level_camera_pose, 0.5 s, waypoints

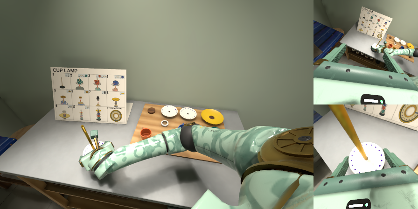R -267 542 334, -52 63 58, 74 0 67, 99. L -416 129 -14, -7 53 84, 100 -1 9, 110. Base. Head -39 40. Camera 598, 0 64 77, 100 0 0
R433635333448563558574500567099 L396532247493553584600499509110 B500500500 E500500

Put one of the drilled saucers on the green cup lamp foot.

R433641333448563558574500567089
